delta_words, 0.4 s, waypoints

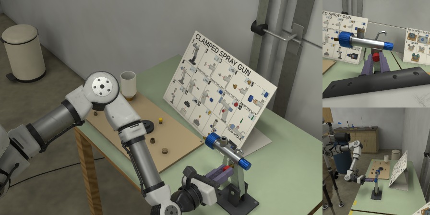R 178 888 758, 76 0 64, 60 -38 -71, 18. Base. Camera 1030, 0 65 76, 100 1 0

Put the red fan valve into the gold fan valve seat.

R right 2 up 1 near 1 tipaway 43 tipleft 35 close 18 B500500500
